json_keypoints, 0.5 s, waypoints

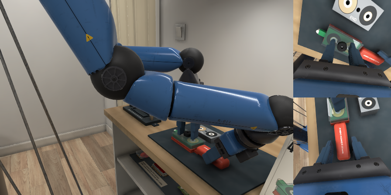R 493 -244 30, -8 66 -75, 99 11 0, 50. L 480 -122 46, 0 0 -100, 41 -91 0, 38. Base. Camera 123 -668 364, 36 88 -30, 92 -38 -2
{"right": {"points": [502.7, -323.0, 119.3, 458.5, -247.6, 29.9, 528.1, -239.5, 29.7]}, "left": {"points": [480.7, -121.6, 165.6, 492.3, -148.3, 45.6, 468.6, -95.1, 45.6]}, "base": [0.0, 0.0, 0.000]}

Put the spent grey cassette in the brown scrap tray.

{"right": {"points": [495.4, -313.4, 163.3, 459.9, -244.6, 65.2, 529.3, -237.5, 70.0]}, "left": {"points": [482.7, -118.8, 201.0, 503.7, -155.9, 81.7, 461.5, -86.5, 80.4]}, "base": [-0.1, 0.0, 0.000]}
